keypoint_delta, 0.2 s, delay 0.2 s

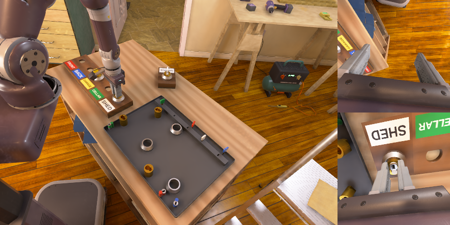R -195 675 689, 0 100 0, -68 0 74, 20. L -600 455 641, 0 100 0, -99 0 -11, 94. Base. Camera 1555, 6 76 65, 100 -7 0

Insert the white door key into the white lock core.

R500492500504500496497500505 L500500500500500500500500500
